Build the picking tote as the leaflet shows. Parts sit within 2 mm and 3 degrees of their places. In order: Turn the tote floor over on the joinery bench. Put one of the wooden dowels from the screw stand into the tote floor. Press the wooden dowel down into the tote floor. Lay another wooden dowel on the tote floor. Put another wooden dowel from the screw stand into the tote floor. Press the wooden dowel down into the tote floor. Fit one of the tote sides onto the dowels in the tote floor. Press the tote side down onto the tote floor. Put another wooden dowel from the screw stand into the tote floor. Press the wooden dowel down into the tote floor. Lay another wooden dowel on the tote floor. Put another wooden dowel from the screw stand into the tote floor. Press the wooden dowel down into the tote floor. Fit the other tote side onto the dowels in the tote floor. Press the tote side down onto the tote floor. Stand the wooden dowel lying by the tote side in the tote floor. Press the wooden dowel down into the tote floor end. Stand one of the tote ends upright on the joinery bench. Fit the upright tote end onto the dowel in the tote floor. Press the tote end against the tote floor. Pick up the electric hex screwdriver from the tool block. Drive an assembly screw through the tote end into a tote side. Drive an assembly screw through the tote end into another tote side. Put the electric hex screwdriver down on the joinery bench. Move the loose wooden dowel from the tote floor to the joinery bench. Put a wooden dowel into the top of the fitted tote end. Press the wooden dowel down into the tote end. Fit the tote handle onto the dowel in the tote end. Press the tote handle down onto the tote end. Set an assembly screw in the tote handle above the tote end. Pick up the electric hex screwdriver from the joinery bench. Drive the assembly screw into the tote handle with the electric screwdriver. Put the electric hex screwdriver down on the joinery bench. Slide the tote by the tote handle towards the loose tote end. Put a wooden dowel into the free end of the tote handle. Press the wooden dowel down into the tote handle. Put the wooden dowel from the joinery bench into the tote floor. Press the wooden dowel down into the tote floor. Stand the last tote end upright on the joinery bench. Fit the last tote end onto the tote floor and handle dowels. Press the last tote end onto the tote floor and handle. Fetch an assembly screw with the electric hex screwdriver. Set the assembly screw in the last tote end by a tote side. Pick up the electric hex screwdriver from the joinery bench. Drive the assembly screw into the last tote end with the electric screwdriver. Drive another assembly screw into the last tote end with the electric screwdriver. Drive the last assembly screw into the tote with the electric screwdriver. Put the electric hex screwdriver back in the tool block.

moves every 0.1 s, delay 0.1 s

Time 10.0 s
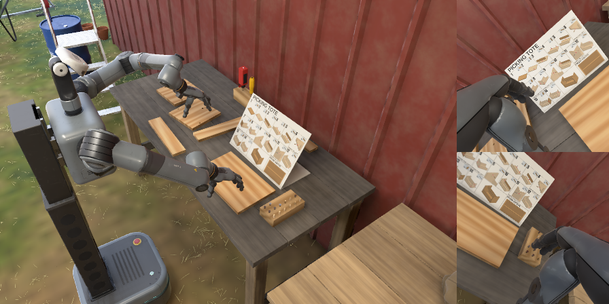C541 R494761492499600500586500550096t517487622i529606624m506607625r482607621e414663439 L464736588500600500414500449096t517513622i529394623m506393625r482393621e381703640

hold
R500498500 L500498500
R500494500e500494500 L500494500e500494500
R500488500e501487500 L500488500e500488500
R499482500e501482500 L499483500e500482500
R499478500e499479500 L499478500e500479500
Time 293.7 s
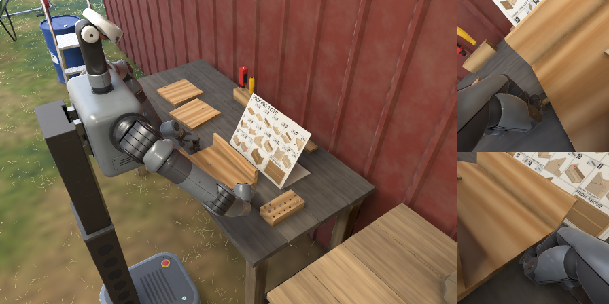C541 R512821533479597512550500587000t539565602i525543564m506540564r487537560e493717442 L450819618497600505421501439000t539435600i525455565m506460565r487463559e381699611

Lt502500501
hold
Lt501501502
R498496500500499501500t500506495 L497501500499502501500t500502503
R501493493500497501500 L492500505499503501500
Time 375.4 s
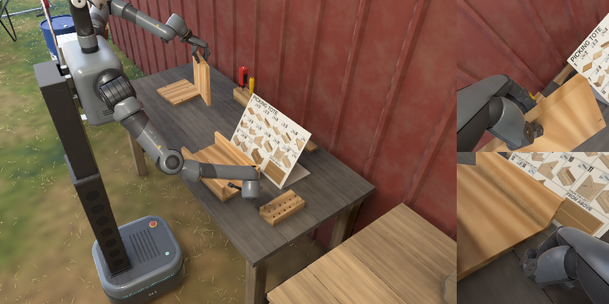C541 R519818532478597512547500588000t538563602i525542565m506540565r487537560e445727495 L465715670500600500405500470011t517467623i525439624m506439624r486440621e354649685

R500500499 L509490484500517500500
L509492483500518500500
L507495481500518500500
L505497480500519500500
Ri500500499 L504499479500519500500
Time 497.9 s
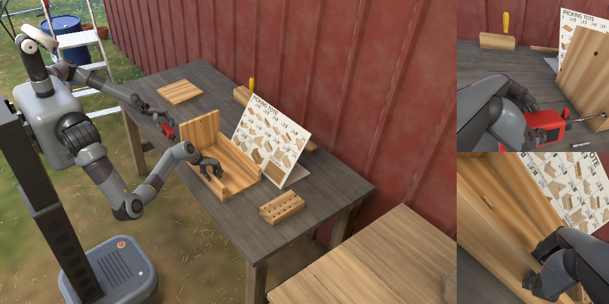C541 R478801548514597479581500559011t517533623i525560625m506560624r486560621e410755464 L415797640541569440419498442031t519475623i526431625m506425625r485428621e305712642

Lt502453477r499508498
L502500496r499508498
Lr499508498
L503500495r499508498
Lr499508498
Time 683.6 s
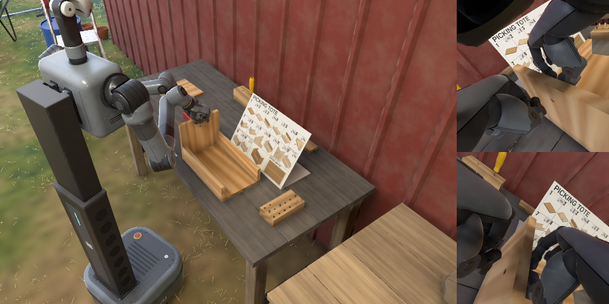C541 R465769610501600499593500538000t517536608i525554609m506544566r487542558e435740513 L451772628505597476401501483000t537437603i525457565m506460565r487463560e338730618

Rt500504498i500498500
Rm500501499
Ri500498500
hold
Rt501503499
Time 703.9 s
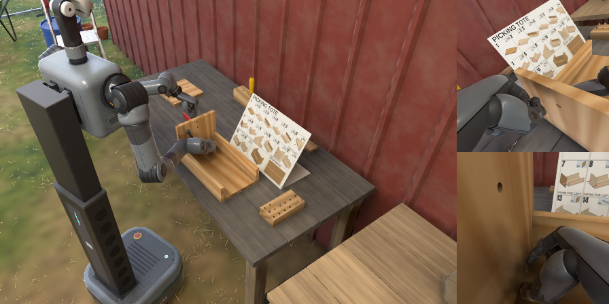C541 R464810610463581546584508553016t517523624i525567624m506544575r487540567e429740497 L451772627505597476401501483000t537437603i525457565m506460565r487463560e338730618

Ri500503501
hold
Ri500504501
hold
Ri501505501
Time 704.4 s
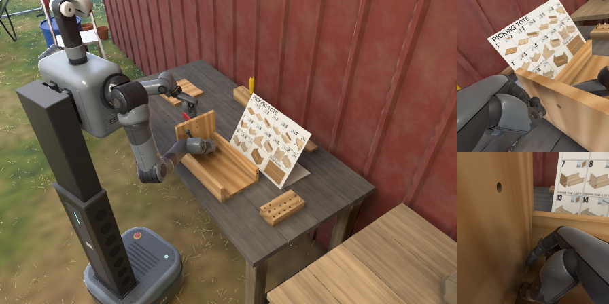C541 R464810610463581546584508553016t517523624i525567624m506544575r487540567e428740497 L451772627505597476401501483000t537437603i525457565m506460565r487463560e338730618

Ri501506501
hold
R501503500i501506501
R501503498
R501503497
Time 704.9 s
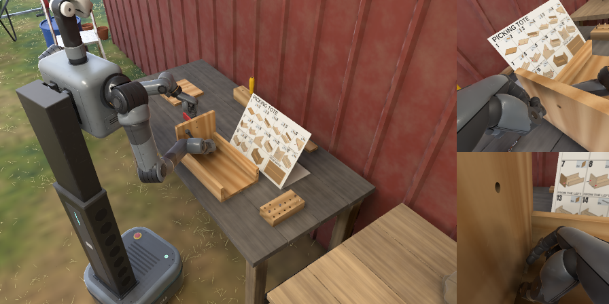C541 R464810609463581546584508553017t517523624i526570625m506544575r487540567e429740497 L451772627505597476401501483000t537437603i525457565m506460565r487463560e338730618

R501502497
R502502498
R502502498i500501500
R501501498i500499500
R501501498
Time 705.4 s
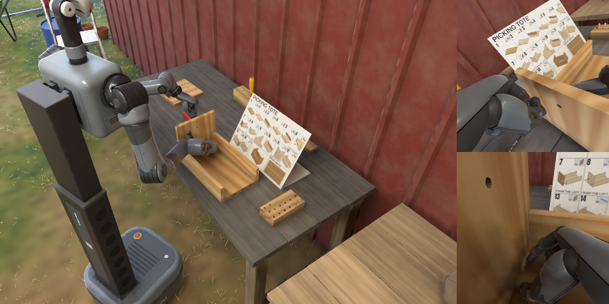C541 R465811608462581546584509554019t517523624i526573625m506544575r487540567e429739496 L451772627505597476401501483000t537437603i525457565m506460565r487463560e338730618

Ri500497500
hold
hold
Rt499501500
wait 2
R500496500
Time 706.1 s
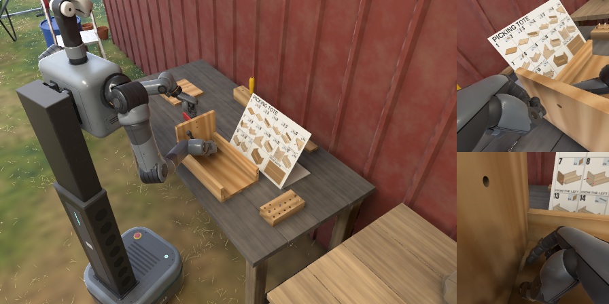C541 R465811608462581546584509554017t517523624i526570625m506544575r487540567e430739496 L451772628505597476401501483000t537437603i525457565m506460565r487463560e338730618

R499492501
R497493504
R496497505e500501502
R497500505e500501503
R498503503t500499500e500500503
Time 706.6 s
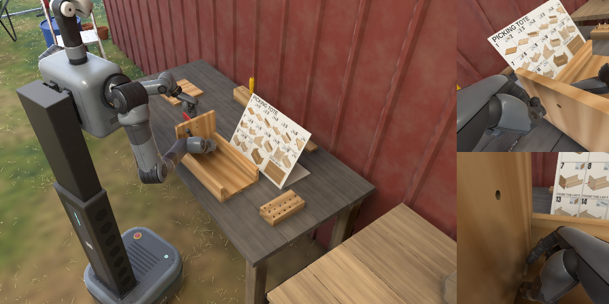C541 R464809609462581545584509554016t517524624i526570625m506544575r487540567e429739495 L451772627505597476401501483000t537437603i525457565m506460565r487463560e338730618

R499504501
R499504500
R500503500
R500502500 Lt500499499
hold
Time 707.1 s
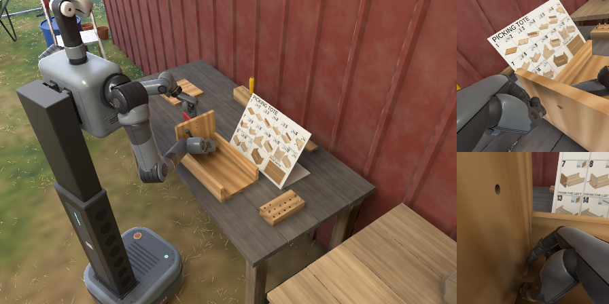C541 R464810610463581546584509554017t517523624i525569625m506544575r487540567e429739496 L451772627505597476401501483000t537437603i525457565m506460565r487463560e338730618

Ri500501500
Lt499499499
R500502499
R501502498i500501500
R501502497
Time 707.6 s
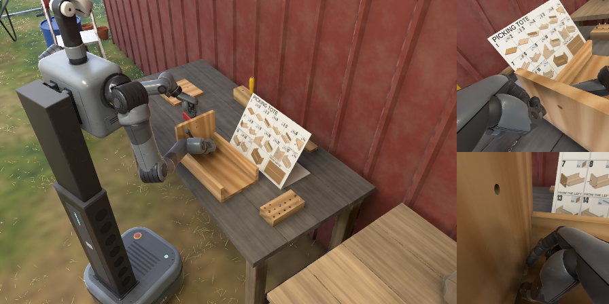C541 R464810610463581546584508554017t517523624i525568625m506544575r487540567e429739496 L451772627505597476401501483000t537437602i525457565m506460565r487463560e338730618

R501501498i500502500
hold
hold
R500500500i500499500
Ri500499500
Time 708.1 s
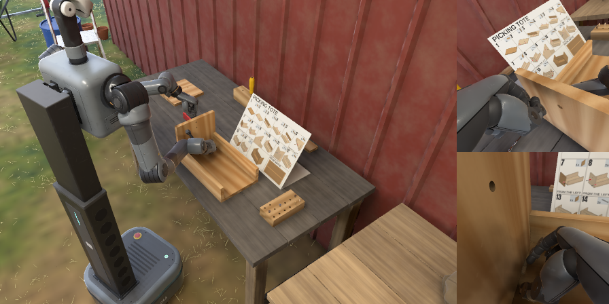C541 R464811609462581546584509554017t517523624i526570625m506544575r487540567e430739496 L451772628505597476401501483000t537437602i525457565m506460565r487463560e338730618

R500499499t500497500i500502500
R502496500t500494500i500506500
R504493501500501500500
R507494505500502499500
R508498509500503499500
R507501510501503499500
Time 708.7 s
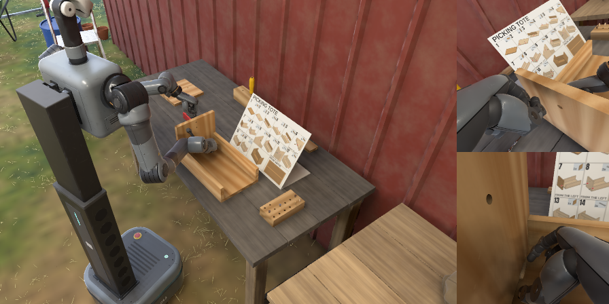C541 R466809610464581546585508552025t516518624i526575625m506544575r487540567e430739496 L451772627505597476401501483000t537437602i525457565m506460565r487463560e338730618

R504504508
R501505505
R500506502
R499506501
R499505501
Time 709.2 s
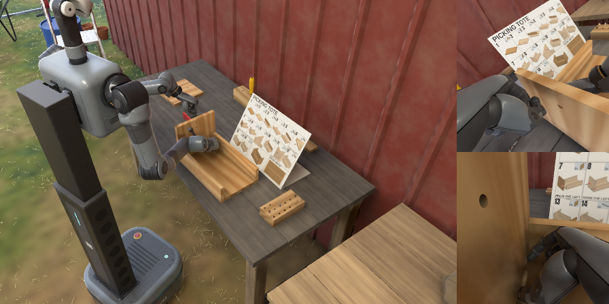C541 R468811613465581548586507550026t516517624i526575625m506544575r487540567e429740501 L451772628505597476401501483000t537437602i525457565m506460565r487463560e338730618

R499503501
hold
R499503501
hold
hold
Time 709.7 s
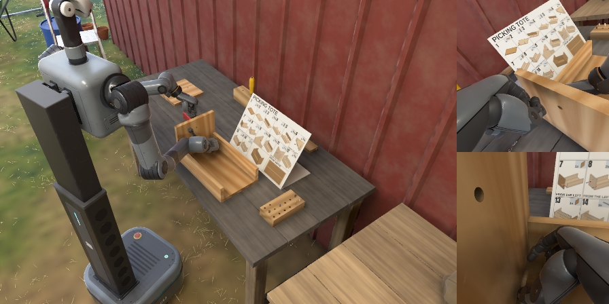C541 R468811614465581548586507550027t517516624i526575625m506544575r487540567e429740502 L451772627505597476401501483000t537437602i525457565m506460565r487463560e338730618

hold
hold
Rt500502499
Rt500503499
hold
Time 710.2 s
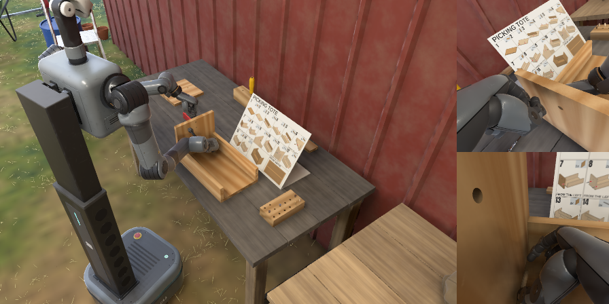C541 R468811614465581548586508550028t517515624i526575625m506544575r487540567e429740502 L451772627505597476401501483000t537437602i525457565m506460565r487463560e338730618

Rt500504500
hold
Rt500505500
hold
Rt500506500
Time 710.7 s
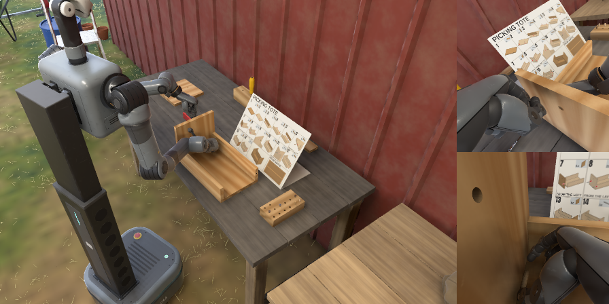C541 R467811614465581548586508550028t517515623i526575625m506544575r487540567e429740502 L451772627505597476401501483000t537437602i525457565m506460565r487463560e338730618

Rt500504500
R500502501500501500500t500506500i500496500
hold
R499501500i500496500
R499501500500501500500
Rt500505500
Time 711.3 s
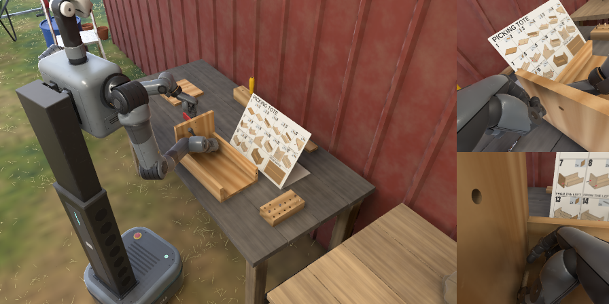C541 R467811613465581548586508550025t517516624i526571625m506544575r487540567e429740502 L451772627505597476401501483000t537437602i525457565m506460565r487463560e338730618

Ri500497500m500500499r500500499
R500501501500501499500t501508499i500493499m500500497r500500497
R499501501499502500500t501509499
Rm500500497r500500497
R500501501m500500497r500500497
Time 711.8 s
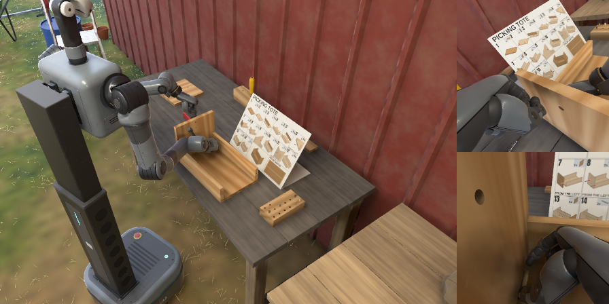C541 R467811613465581548587509548020t516518624i525565624m506544573r487540564e427741502 L451772627505597476401501483000t537437602i525457565m506460565r487463560e338730618

Rm500500497r500500497
Rm500500497r500500497
Rm500500497r500500497
Rm500500497
Rm500500497r500501498
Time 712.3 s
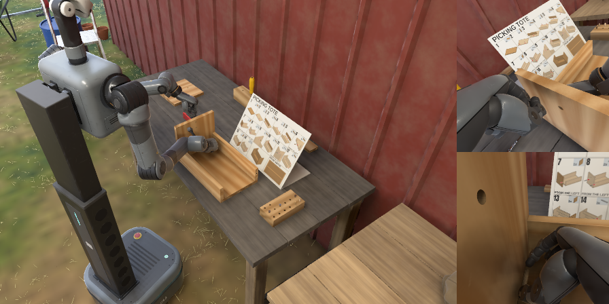C541 R467811613465581547587509548018t516519624i525564624m506544567r487540559e427741502 L451772627505597476401501483000t537437602i525457565m506460565r487463560e338730618

Rm500500497r500501498
hold
Rm500501498r500501499
hold
R500501501500500500500t501507499r500501499
R499501501499500501500i500499499
R499502501498501502500t501511499i499494499
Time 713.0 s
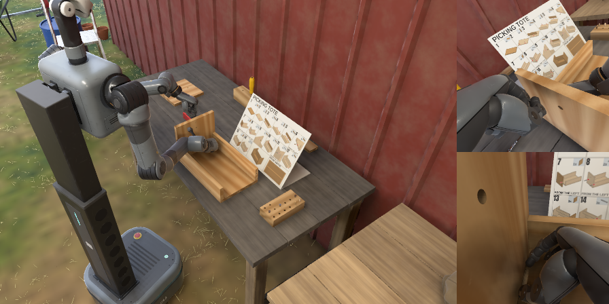C541 R467811613465581547587509548018t516520624i525564624m506545563r487542557e427741502 L451772627505597476401501483000t537437602i525457565m506460565r487463560e338730618

R499502501498501503500t501507499i500496499
Rt501505499i500498500m500500501r500500501
Rt500504499i500498500m500500502r500500502
R499501500i500498500
Rt500505500i500497500
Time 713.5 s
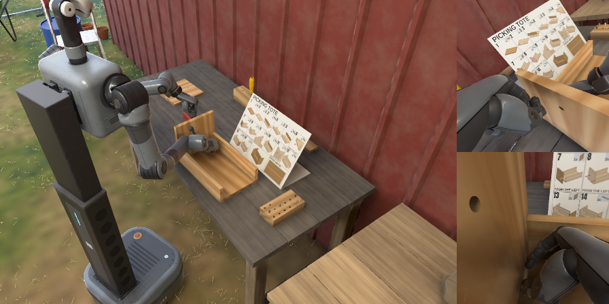C541 R467811613463581546587513547008t517528622i525560623m506545565r487543558e428741502 L451772627505597476401501483000t537437602i525457565m506460565r487463560e338730618

Rt501506499i500496499
Rt501506499i500495499m500500499r500500499
Rt501506499
hold
Ri500496499m500500499r500500499
hold
Rt501504499i500497499
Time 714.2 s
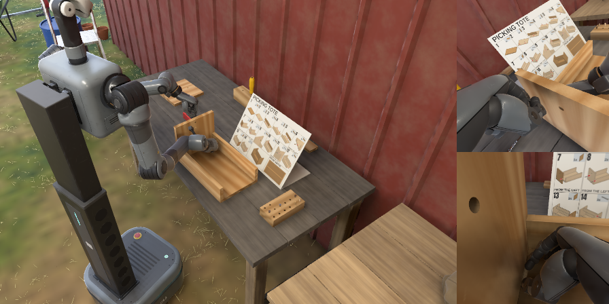C541 R467811613463581546587513547004t517531623i525558624m506545564r486543557e428741502 L451772627505597476401501483000t537437602i525457565m506460565r487463560e338730618

Rt500502500i500499500
Rt500501500i500501500m500500502r500500501
Rt500499500m500499503r500499503
Rt500501500i500502500m500499504
R500499500t500500501i500502501r500499503 L499500503
R500494499t500498500i500505501m500500505r500499504 L496500506
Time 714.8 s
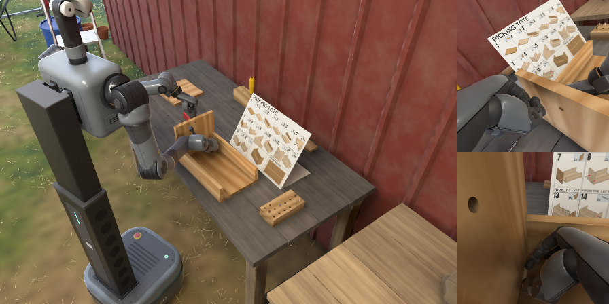C541 R467811613463581546587513547005t517530623i525559623m506544567r487542559e428741502 L451772627505597476401501483000t537437602i525457565m506460565r487463560e338730618

R500490498t500497500i500506501m500500506r500499506 L494500508
R499489496501500499500t500496501i500505501m500500506r500500506 L493500508
R496489493t500497501m500500504r500500504 L495500506
R492489491502501498500
R493492493i500501500
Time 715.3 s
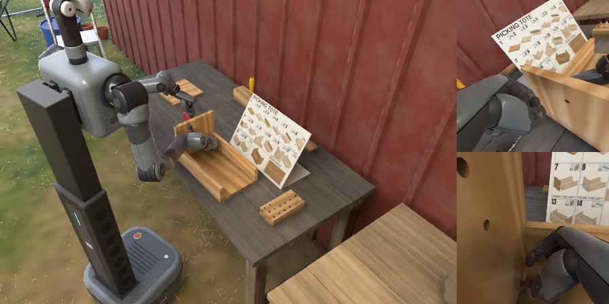C541 R466806611464581547588512547012t517526624i525566625m506544575r487541567e427740499 L449772631505597476401501483000t537437602i525457565m506460565r487463560e335729620

R496497497501500499500
R495500505500500499500
R490500515e498502510
R490499515e501502509
R492499510t501501500
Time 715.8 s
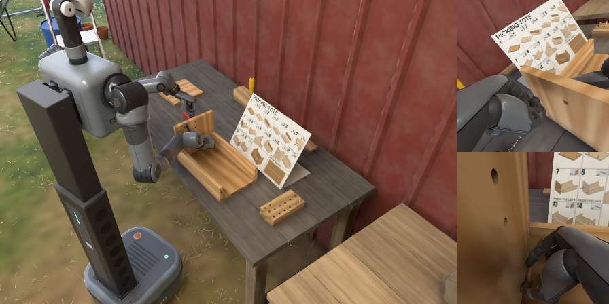C541 R462805612466581548588510546012t516526624i525566625m506544575r487541567e423740498 L449772631505597476401501483000t537437602i525457565m506460565r487463560e336729620

R497499504
R499498501
R501497499 L499500501
R502498497t502500499
R503499496t501500499
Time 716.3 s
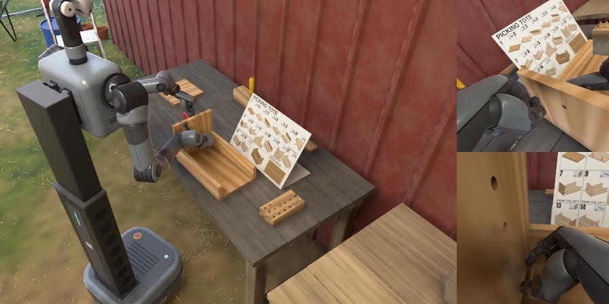C541 R462804613466581548588509546012t517527624i525566625m506544575r487541567e424741498 L449772631505597476401501483000t537437602i525457565m506460565r487463560e335729620

hold
Rt499500500
hold
Rt499499501i500501500
R501502502500499500500t500493501i501507500
R505506505500497501500t500492500
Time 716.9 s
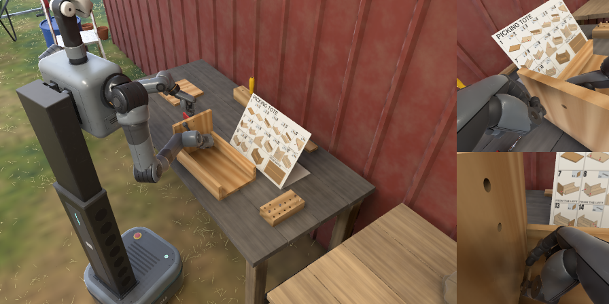C541 R462804613466581548588510547013t516526624i525567625m506544575r487541567e424740498 L449772631505597476401501483000t537437602i525457565m506460565r487463560e335729620

R506508506500497501500
R505508505500498500500i500502500 L501500500
R502509502500499499500t500499500
R500508501500499499500
R499507500
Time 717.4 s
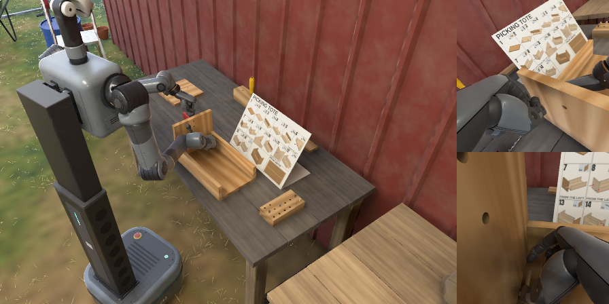C541 R464808615464581546586510550024t516519623i526573625m506544575r487541567e428740500 L449772631505597476401501483000t537437602i525457565m506460565r487463560e335729620

R500506500501500499500
R501505500
R500505500500500500500
R500504500
hold
